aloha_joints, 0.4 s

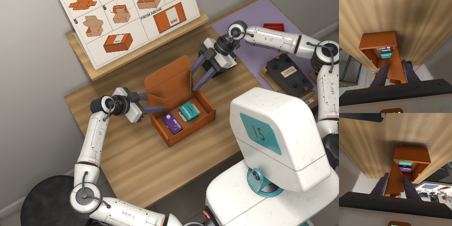R joints 99 39 -99 78 -44 62 -60, 555 -73 148, 3 70 -71, -100 4 0, 51. L joints 100 43 -100 82 -45 60 -57, 552 91 149, 7 -70 -71, 100 10 -1, 50. Torso joints 297. Base. Camera -84 313 1341, 43 -18 -89, -51 -86 -7
[1.751, 0.758, -1.751, 1.431, -0.793, 1.039, -1.003, 0.39, 1.734, 0.687, -1.735, 1.360, -0.774, 1.075, -1.052, 0.39, 0.297, 0.000, 0.000, 0.000]

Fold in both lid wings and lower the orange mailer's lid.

[1.729, 0.702, -1.727, 1.361, -0.770, 1.089, -1.069, 0.05, 1.718, 0.627, -1.715, 1.287, -0.759, 1.129, -1.114, 0.04, 0.297, 0.000, 0.000, 0.000]
